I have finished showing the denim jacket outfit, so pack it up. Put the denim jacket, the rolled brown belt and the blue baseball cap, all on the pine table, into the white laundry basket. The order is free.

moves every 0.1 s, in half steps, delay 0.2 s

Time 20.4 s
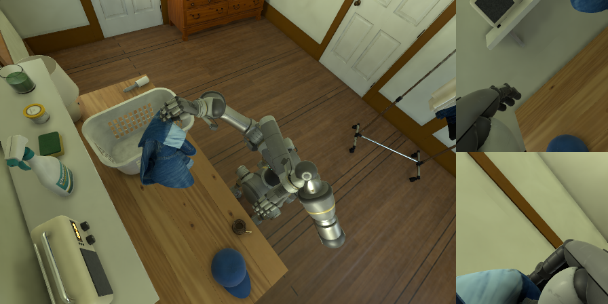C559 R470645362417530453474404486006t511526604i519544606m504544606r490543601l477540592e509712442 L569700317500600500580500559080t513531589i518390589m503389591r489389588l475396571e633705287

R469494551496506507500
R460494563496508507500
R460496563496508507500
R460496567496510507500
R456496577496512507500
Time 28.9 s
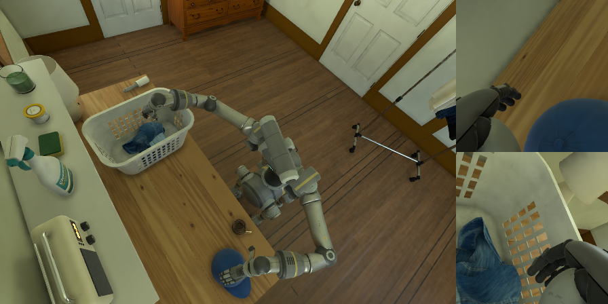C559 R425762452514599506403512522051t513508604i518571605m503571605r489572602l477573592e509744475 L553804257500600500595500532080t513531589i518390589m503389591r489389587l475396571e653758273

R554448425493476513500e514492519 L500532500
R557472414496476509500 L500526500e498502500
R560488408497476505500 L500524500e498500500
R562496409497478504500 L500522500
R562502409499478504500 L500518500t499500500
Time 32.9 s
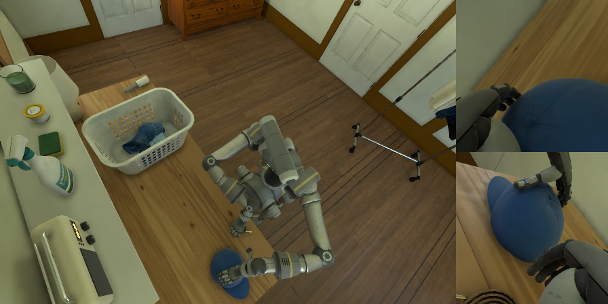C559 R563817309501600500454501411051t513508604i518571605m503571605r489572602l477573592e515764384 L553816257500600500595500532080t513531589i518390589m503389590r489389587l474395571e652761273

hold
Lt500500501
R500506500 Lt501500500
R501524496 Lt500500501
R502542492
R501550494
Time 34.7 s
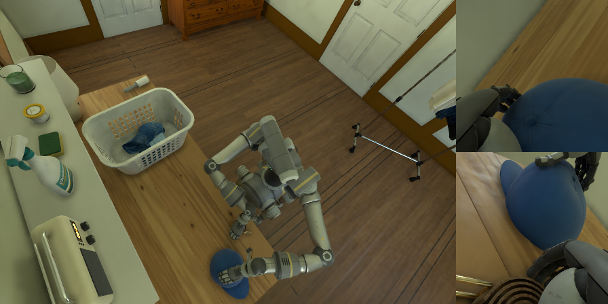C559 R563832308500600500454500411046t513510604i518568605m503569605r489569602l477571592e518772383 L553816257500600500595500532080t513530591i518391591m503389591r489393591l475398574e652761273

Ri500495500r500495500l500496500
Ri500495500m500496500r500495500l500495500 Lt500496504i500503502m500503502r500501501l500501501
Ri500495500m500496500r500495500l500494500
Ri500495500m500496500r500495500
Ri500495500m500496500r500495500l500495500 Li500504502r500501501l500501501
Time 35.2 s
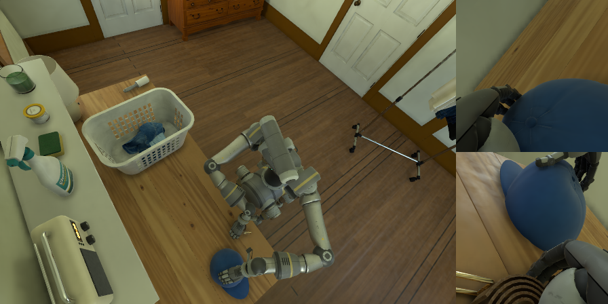C559 R563832308500600500454500411040t513510604i518561605m503562605r490562602l477566592e518772383 L553816257500600500595500532080t513528592i518392591m503390592r489396593l476400575e652761273

Ri500495500m500496500r500495500l500495500 Lt500498501r500501501
Ri500495500m500496500r500495500l500495500 Lm500502501
Ri500495500m500496500r500495500l500495500 Li500503502
Ri500499500m500496500r500495500l500495500 Lm500502501
Ri500501500m500496500r500495500l500495500
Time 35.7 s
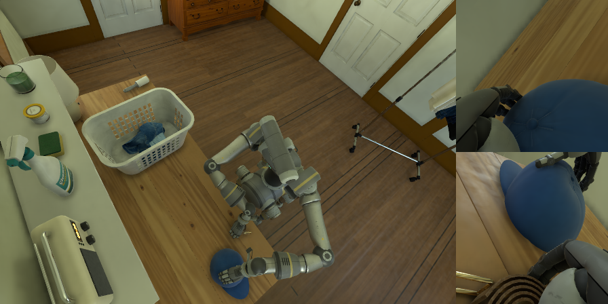C559 R563832308500600500454500411033t513509604i518554605m503556605r490554602l477558592e518772383 L553816257500600500595500532080t513527593i518394592m503392593r489398595l476401577e652761273

Rm500496500r500495500l500495500
Rm500496500r500495500l500495500
Rm500495500r500494500l500495500
Rm500495500r500499500l500495500
Rt501513499i500495499m500499499l500499500
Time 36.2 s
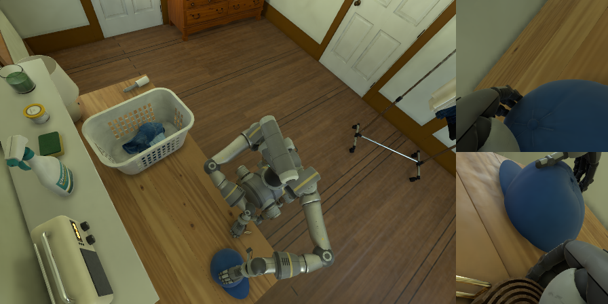C559 R563832308500600500454500411031t512509604i518553606m503551605r489547603l477550592e518772383 L553816257500600500595500532080t513526593i518394593m503392593r489398595l476401577e652761273

Rt501524496i500490497m500498498r500502500
Rt501526495i499489496m500497497r500500499
Rt501521496m500494497r501497498 Lt500498502
R500498500t501523495i499489496m501492496r501495498
R500476500t501526493i500487495m501491496r501495498 Lr500501500l500501501
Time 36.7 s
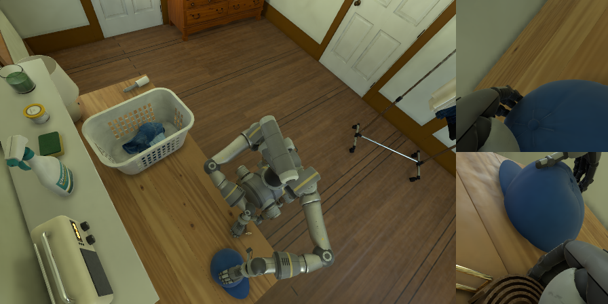C559 R563832308500600500454500411025t513513604i518551605m503551605r489547603l477548592e518772383 L553816257500600500595500532080t513526594i518394593m503393593r489398595l476401577e652761273

R498446502502502500500 Lt500498501i500503502m500502501r500501501
R493414505502506500500t500527493 Lr500501501
R490398508500510498500t500529492i499486495m500491496 Lt500497501m500502502r500501501l500501501
R483392515500514498500t500532490i499484494m500490496r500495498
R475396523500516500500t501536487i499483492m500489495
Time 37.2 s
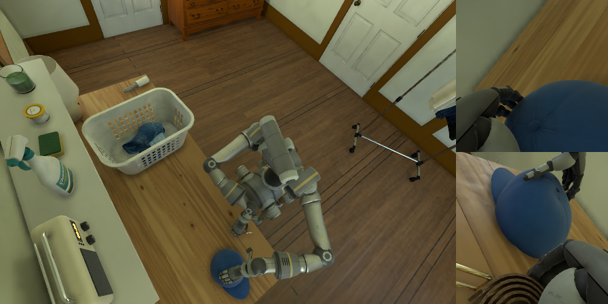C559 R563821308500600500452500412025t514514604i518551605m504550605r490546602l477548592e516766383 L553816257500600500595500532080t513525595i518396594m503394594r490399596l476402578e652761273

R462406535500516500500 Li500503502r500501500
R450416547500514500500r501497499
R439430557500514502500
R434442564502516502500
R429452567502516500500
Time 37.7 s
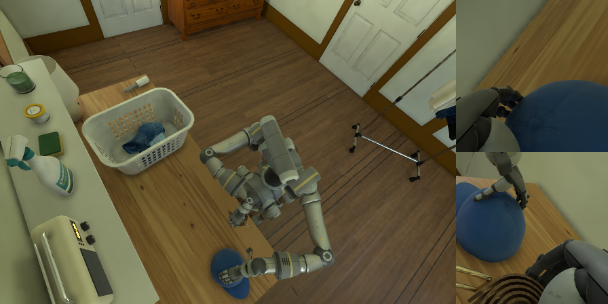C559 R554795316500600500440500420024t514514604i520550605m503550605r489545602l477548592e510751391 L552816257500600500595500532080t513524595i518395594m503393595r490400596l476403579e652761273

R426456571500514500500
R426460573500514500500
R424460572500514502500
R424460570500514502500
R426460571500514500500
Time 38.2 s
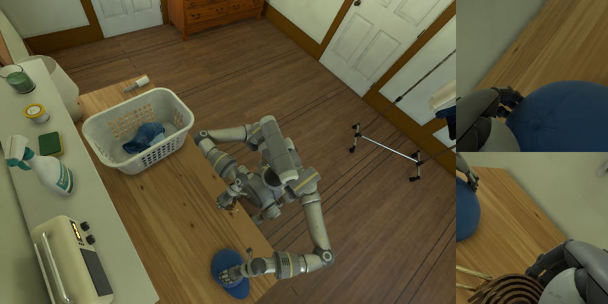C559 R535781334499600499430499429024t514514604i520551605m503550605r489546602l477548592e501745413 L552816257500600500595500532080t513523595i518396594m503394595r490400596l476403579e652761273

R426460571500514500500 Li499502501
R426460573500512500500
R426460573500512502500 L487502514500490500500
R426460573500514502500t500536487i497482492r501496498e515490587 L469502532500474500500
R424462570502516500500e516490579 L456502546500466500500i500502501
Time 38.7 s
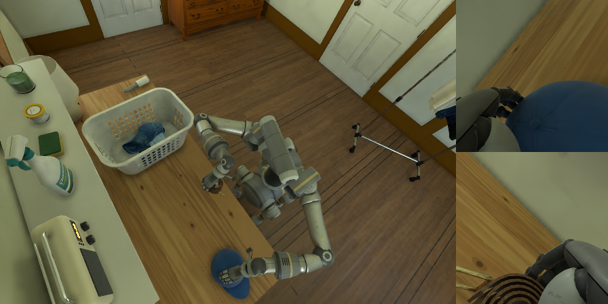C559 R514771354498600499421498438024t514514604i520550605m503550605r489546602l477548592e499742440 L553816257500600500595500532080t513523595i517396595m503394595r490400596l476403579e652761273

R424462570500514500500e520496573 L453502550500464500500t501498501m501501500
R426462573500514500500m501488494r501495498 L453502548500464500500
R425462575500514502500 L453502550500464500500
R425466575502516500500 L453504550500464500500
R425470575502516500500 L453504548500464500500t502498501
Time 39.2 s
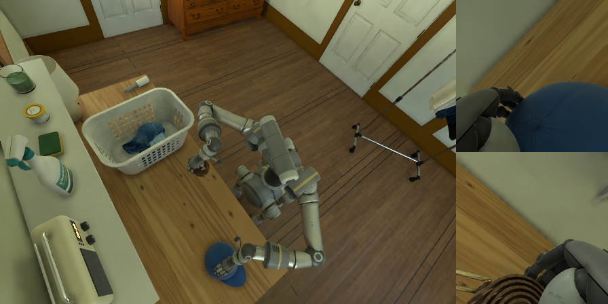C559 R494760373497600498414497449024t513514604i520550605m503550605r490546602l477548592e503741461 L542816268500600500582500557080t512523595i517397595m503395595r490400596l476403579e641764272

R425474576502516500500 L453502548500464498500e420508514
R427476579502516500500 L453502550500464498500m500501500e415504517
R426478581502518498500 L453502550498464500500
R426482581502518498500 L453502548498466500500t500499501
R428486581502518498500 L453502548500466500500t502499502
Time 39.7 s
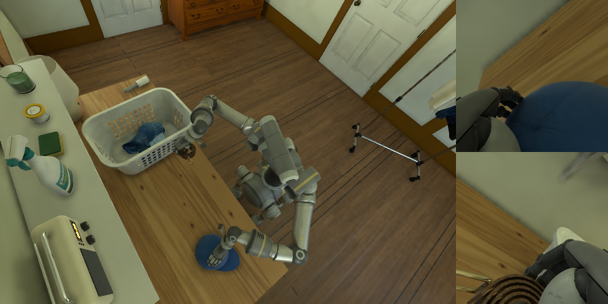C559 R473752394496600500407497462024t513514604i520550605m503550605r490546602l477548592e509743474 L530816280500600500559500581080t514523595i517396594m503394594r490400596l476403579e620767275

R428490583503520496500e514498521 L453504548500464500500
R427494585503520496500 L453504548500464500500t502499501m500501501
R430494584504520499500 L453502550500464498500i500503502l500501501e421504549
R432498584505520497500 L453502550502464498500m501502501r500501501e424502554
R429500586505520497500 L453504548502464500500t500498501i500504503m501503502
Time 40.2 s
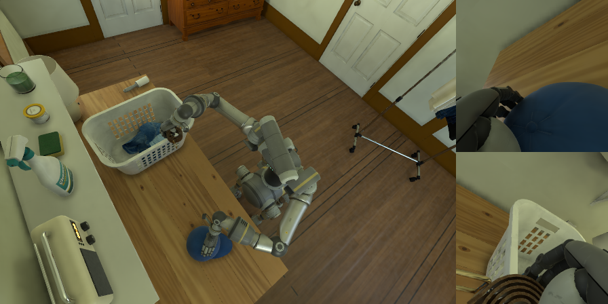C559 R453749417499600502402500480024t513514604i520550605m503550605r490546602l477548592e513743480 L518816293500600499529501596080t513523596i517396594m503394594r490400596l476403579e599770284

R429500586505520497500 L455504548502466500500l500501501
R432502584505520497500 L455504548502466498500
R430512582505520495500 L468504536502476498500t500497501i501505503m500504502l500501501
R431524580507520493500 L486504518502490500500
R438548565510516492500
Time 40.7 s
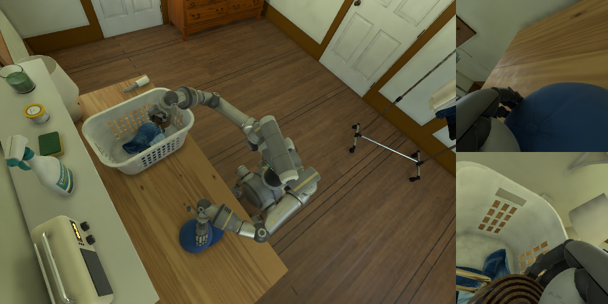C559 R434749440503600506400503498024t513514604i520550605m503550605r490546602l477548592e512743479 L505816305500600499497501600080t513523596i517396595m503394595r490400597l476404580e579771300

R448572546512512490500 L500504500502500500500
R460594525513508488500 Lt500497502l500501501
R474604505513502486500 Lr500501501
R483608492513498486500t501536487i496481491r500494497 L500502498
R488608489511498486500
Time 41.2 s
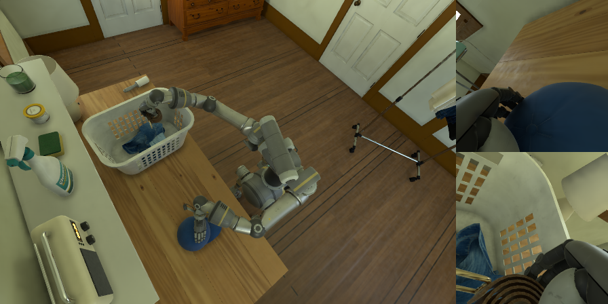C559 R419765456513598514401512513024t513514604i521550605m503550605r490546602l477548592e507744471 L504816307500600499492501600080t513522596i518396595m503395595r490400597l476405581e576771303

R491598492508500489500 Lt500496502m500503502r500502501
R493582494506500493500
R496566497
R500558498
R502538500
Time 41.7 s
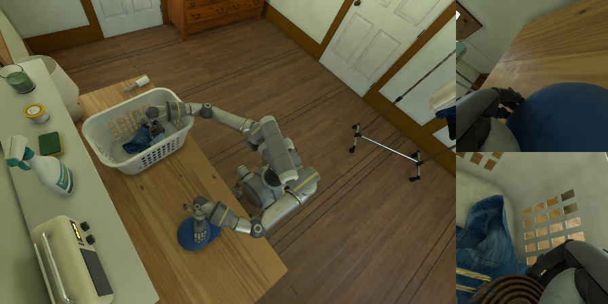C559 R416792454524594523403521513024t513514604i520550605m503550605r489545602l477548592e504752465 L504816307500600499492501600080t513523596i518397596m503395596r490402598l476406581e576771303

R500514500 Lt500495502i500504502r500502501
hold
R500498498
hold
Lt499497502r500503501
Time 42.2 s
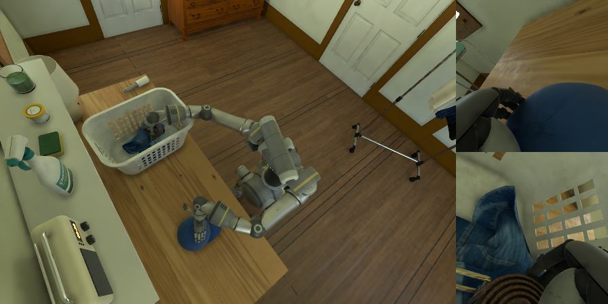C559 R416800454524594523403521513024t513514604i520550605m503550605r489545602l477548592e504755465 L504816307500600499492501600080t514522597i518398596m503396596r490402598l476406581e577771303

hold
hold
Rt500521496i498489496m501493497r501497499 Lt499498501i500502501m500501501r500501501
R500498500t500502500i500499500m500499500r500499500 Lt500499500i500499500m500499500r500499500
R500496500t500499500i500501500m500501500r500501500l500501500 Lt499500499i500499499m500499499
R500494500 Lt498501499i500499499m500499499r500499499l500499499
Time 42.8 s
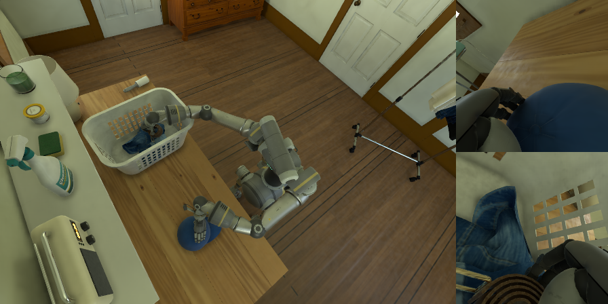C559 R416800454524594523403521513024t513514604i519550605m503550605r489545602l477548592e504755465 L504816307500600500492500600080t513522597i518398596m503396597r489403598l476406581e577771303

Rt499500500i500501500m500501500r500502500l500502500 Lt500502499i500499499m500499499r500499499l500498498
R500496500m500501500r500502500l500502500e500490500 L500494500t501502499i500498499m500498499r500498498e498488498
R500496500t500497499i500503499m500504499r500505500l500505500 L500458498500504500500t501506496i500495496m500495496r500495496l500496496e498454487
R500488500t499498499i500510499m500511499r500509500l500509500 L503418496500510500500t500508493i500493494m500495495r500492494l499492493e502416478
R506452499495510503500t499500500i499511500m500511500r500513500l500511500 L516402493500514500500i500495495r500491493e517398469
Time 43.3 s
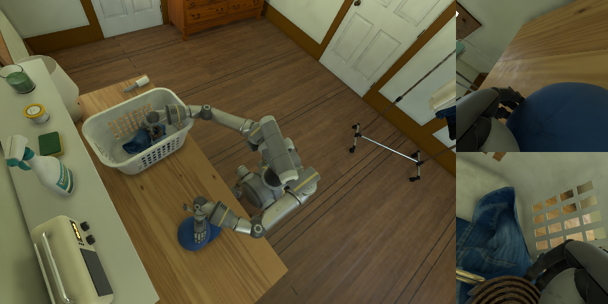C559 R416799454524594523403521513030t514510605i520553605m503552605r489547602l477550592e504754465 L504816307500600500492500600080t513523596i518396595m503394595r489401597l477406581e576771303

R511410498488520508500t499504501l500510500 L533408488500518500500r500492493l498492491e535398460
R513388497485524511500t500505501i498503501r500509500l500509500 L557426479498520502500e558406449
R513388495486526509500t500505500 L575444473496520501500e575432442
R513392495486528509500l500503500 L586460469496520499500l499497496e586462438
R517394489484528509500 L591468466496520501500e594478440
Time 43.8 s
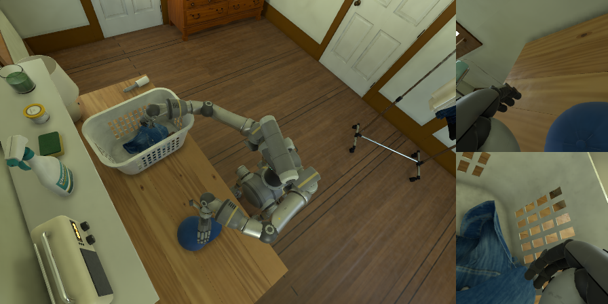C559 R418782453521597513404518523040t513512605i519564605m503563605r489561602l477563592e505748467 L511794304499600498506502600080t513531589i518390589m503389591r489390588l475398574e584746293

R526404481484530507500 L593472466496522501500l499497496e599482447
R535418470485534503500 L591472466496522501500
R540438463487536502500 L591474466494522501500
R544456456488536500500 L591474466494520501500
R547472452486536497500 L590472468496520501500
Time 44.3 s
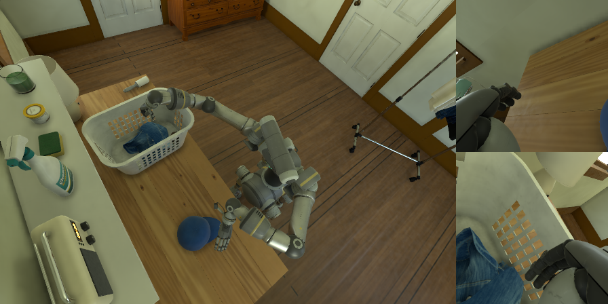C559 R424756449516599494413517547037t513515605i518564606m503563605r489564602l477566592e506740467 L535785296497600494526506596080t513531589i518390589m503389590r489389587l475397572e610739278

R549480449487536495500 L590470468496520501500e624500485
R552490445489536494500 L593472466496520501500e632504494
R553496439487536493500e507480504 L593474466496522501500
R555498440487536493500e511460506 L591474466494522501500
R556496444487536493500e515454507 L593472466494520501500
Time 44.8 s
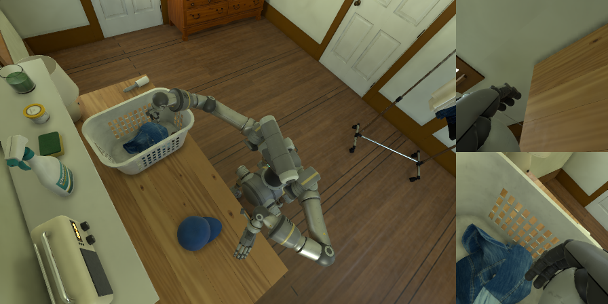C559 R437748435513597478434525571037t513515605i518564606m503563605r489564602l477566592e506738466 L560777286494599490544511589080t513531589i518390589m503389590r489389587l475396572e643739273

R554498444487536493500e515460505 L593472466496520501500
R555498442487536493500e509468498 L585474466496520501500
R555500442489536494500e504476493 L553486480498512502500
R555502440489538494500e504480493 L518496493
R556504438487538495500e502486492
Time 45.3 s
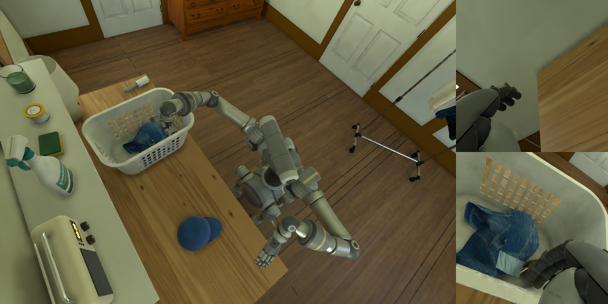C559 R452747419509592463462538585037t513515605i518564606m503563605r489564602l477566592e509728467 L585770278490599487560516578080t513531589i518390589m503389590r489389587l475396572e678748282

R560506437487536495500 L498500500
R565512434487536495500
R565518430486536497500
R566524428486536499500
R571528425486536499500e495492483
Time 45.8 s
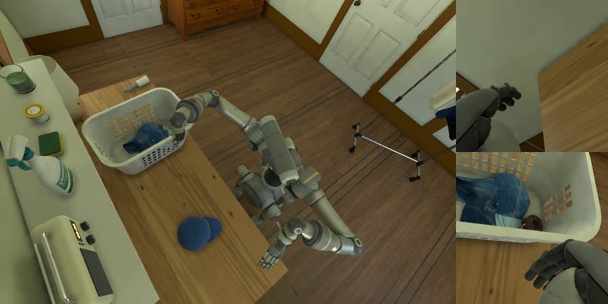C559 R468749401498587451494548587037t513515605i518564606m503563605r489564602l477566592e509725465 L587769277490599487561517577080t513531589i518390589m503389590r489389587l475396572e682749283

R573536425488534500500e495490476
R571542425487532502500e493492474
R568550426487530503500e488500467
R568554428489528504500e482512458
R568554428491526504500e480514447
